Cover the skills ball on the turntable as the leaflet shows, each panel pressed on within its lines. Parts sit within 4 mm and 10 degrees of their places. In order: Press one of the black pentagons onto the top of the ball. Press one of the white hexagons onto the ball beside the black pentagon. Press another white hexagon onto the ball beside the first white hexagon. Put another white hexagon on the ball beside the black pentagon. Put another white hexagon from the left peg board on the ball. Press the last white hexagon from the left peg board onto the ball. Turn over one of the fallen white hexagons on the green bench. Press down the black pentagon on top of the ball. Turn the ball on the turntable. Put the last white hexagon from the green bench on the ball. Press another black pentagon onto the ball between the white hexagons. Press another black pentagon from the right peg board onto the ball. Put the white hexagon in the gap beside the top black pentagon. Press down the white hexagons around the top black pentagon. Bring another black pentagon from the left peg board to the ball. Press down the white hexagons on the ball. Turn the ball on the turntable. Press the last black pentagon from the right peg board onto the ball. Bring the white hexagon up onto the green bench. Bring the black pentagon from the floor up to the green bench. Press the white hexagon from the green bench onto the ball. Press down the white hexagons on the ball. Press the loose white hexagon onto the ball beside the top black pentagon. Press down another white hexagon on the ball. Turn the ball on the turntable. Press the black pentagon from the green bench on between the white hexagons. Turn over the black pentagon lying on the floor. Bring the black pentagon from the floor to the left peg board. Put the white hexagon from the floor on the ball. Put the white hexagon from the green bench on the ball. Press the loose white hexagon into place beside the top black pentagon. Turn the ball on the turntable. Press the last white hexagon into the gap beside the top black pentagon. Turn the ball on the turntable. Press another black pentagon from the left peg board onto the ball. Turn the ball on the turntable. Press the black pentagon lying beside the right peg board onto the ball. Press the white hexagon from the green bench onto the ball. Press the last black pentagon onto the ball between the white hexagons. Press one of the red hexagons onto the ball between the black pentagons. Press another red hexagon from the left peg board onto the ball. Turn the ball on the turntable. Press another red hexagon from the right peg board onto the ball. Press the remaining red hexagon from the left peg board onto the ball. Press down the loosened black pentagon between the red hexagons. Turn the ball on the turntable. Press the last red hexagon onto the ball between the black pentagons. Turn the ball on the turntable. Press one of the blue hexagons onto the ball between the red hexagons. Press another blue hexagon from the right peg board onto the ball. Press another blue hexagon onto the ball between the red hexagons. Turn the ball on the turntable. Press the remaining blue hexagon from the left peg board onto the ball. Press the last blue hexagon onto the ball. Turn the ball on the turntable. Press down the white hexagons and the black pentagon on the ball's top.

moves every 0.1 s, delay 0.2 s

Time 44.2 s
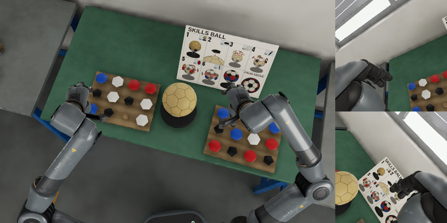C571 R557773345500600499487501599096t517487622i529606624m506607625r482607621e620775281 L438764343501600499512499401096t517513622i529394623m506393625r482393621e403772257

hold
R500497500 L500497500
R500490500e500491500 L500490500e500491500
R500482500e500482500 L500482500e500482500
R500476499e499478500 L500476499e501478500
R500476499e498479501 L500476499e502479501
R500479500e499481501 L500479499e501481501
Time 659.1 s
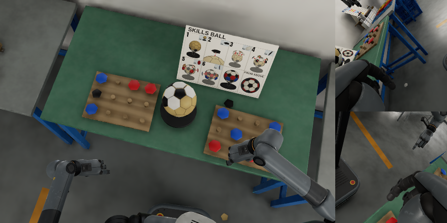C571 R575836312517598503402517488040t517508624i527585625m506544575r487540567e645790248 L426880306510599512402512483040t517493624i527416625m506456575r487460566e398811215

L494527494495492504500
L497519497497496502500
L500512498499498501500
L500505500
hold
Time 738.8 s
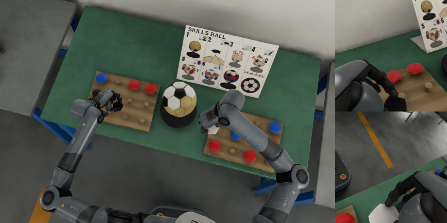C571 R547835346523597507407524471020t516521623i526571625m506545565r486543558e615809292 L447860379541591492480500402012t516473623i525435625m506455563r486458556e401822272

R477484505506474493500t502512498i499489498m500500499e478464517
R478485506506474493500i499489497e479466513
R480487506506475493500t502511498i499490498e478466511 Le500500500
R481489507506475493500t502510498i499491498e477471509
R483491508506474493500t502509498i499492498e477473507
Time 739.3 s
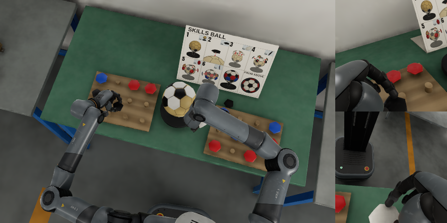C571 R534826350527591530436540435020t516522624i526571625m506545564r486542557e602793303 L447860379541591492480500402012t516473623i525435625m506455563r486458556e401822272

R485494509506474492500t502508498e480479504
R487495510506475492500i500493499e481481503
R488498511506475493500t502507499e485482501
R491500511506475493500t502511498i499490497e488488501
R494503511506476493500t501508499i499492498e492497501
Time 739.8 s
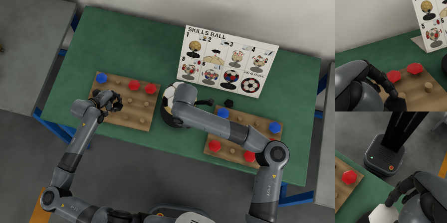C571 R525822356520583551480555419020t516521623i526571625m506545564r486542557e590779306 L446860379541591492480500402012t516473623i525435625m506455563r486458556e401822272

R496505512505478494500t501505500i500495499m500500501e494499501
R498507512504483495500t501506499r500500501
R500508512503487496500i499494499
R501509511502492498500m500500501
R502509509502496499500t501505499i500495499
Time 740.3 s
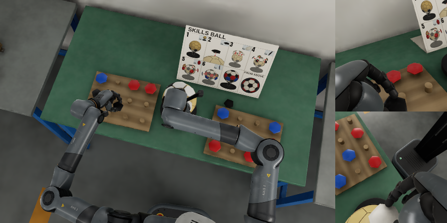C571 R521823363505576564520562424020t516521624i526571625m506545564r486542557e585776306 L447860379541591492480500402012t516473623i525435625m506455563r486458556e401822272

R501505505
R500501501500499500500
hold
hold
R503504501501500501500
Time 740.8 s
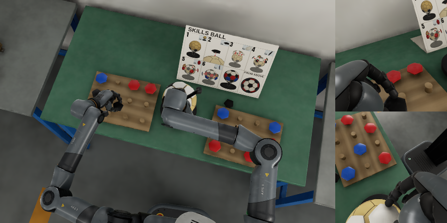C571 R522827367501575566528563428020t516522623i526571625m506545565r487542558e585778307 L447860379541591492480500402012t516473623i525435625m506455563r486458556e401822272

R506509503502500503500
R506510503502500504500
R504508503501499503500
R501506503
R499505502
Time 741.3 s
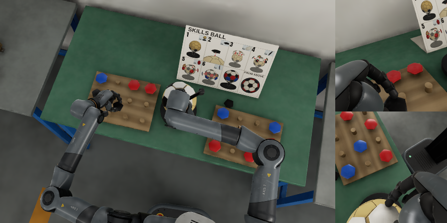C571 R523830368498574568526566429020t516522623i526571625m506545565r487542558e588780306 L447860379541591492480500402012t516473623i525435625m506455563r486458556e401822272

R499503502
R499502501
hold
R499502501t501506499i499494499
hold
